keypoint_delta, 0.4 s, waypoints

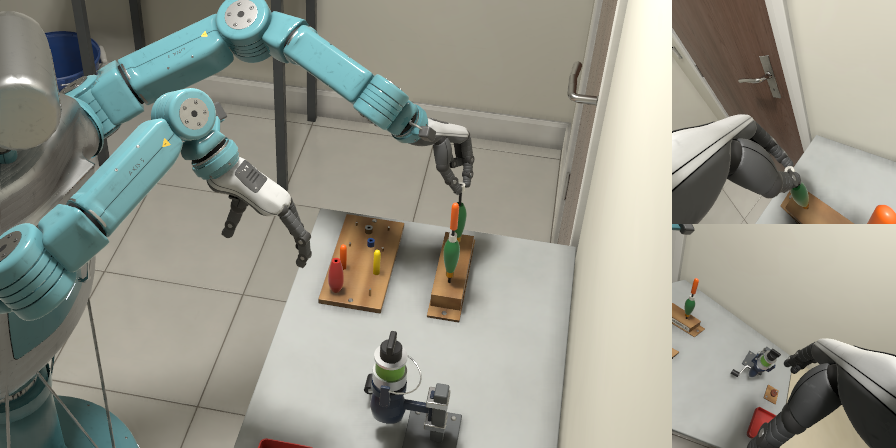R -90 1049 1154, 0 100 0, 91 0 -40, 96, tips 15 -12 123, 21 106 124, 4 106 125. L 221 1196 1468, 31 91 -29, -69 0 -72, 1, tips 16 -35 125, 16 -57 126, 7 -44 65. Camera 1374, 1 66 75, 100 -1 0

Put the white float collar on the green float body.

L501507499504500504497500497t501492498i501507498m500501500
